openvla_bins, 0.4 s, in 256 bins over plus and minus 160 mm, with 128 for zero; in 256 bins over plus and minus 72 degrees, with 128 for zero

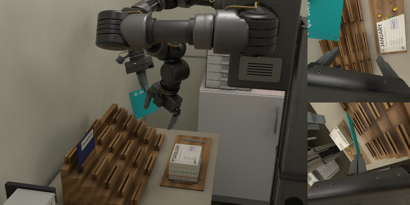R -35 -56 1576, 24 97 9, -78 14 62, 1. L 17 48 1413, -25 71 66, 71 60 -38, 110. Base. Camera 830, 0 -92 -38

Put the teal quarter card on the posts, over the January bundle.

117 133 97 116 152 121 0 97 99 116 139 140 148 255 128 128 128
